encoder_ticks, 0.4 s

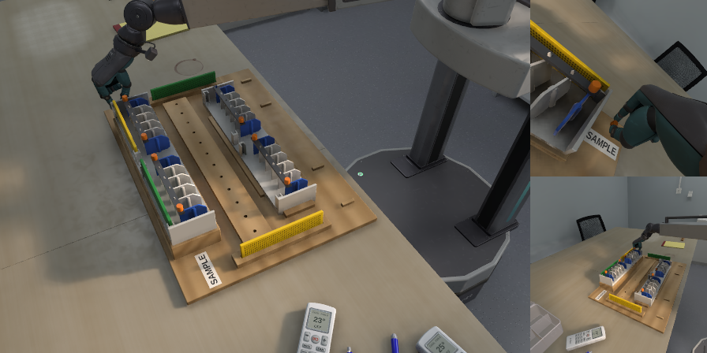R joints 24 82 296 19 -50 -32, 860 -298 62, -1 1 -100, 100 0 -1, 0, tips 15 38 122, 16 61 122, 7 33 76, -8 29 69, -17 31 61. Torso joints 621. Base. Camera 948 701 774, -30 -62 -73, -89 45 -1
2322,2981,296,2262,1481,1683,0,15,38,122,16,61,122,7,33,76,-8,29,69,-17,31,61,621,0,0,2048

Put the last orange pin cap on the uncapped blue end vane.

2330,3020,231,2257,1442,1690,0,15,45,120,17,57,121,7,33,76,-8,29,68,-17,31,61,621,0,0,2048
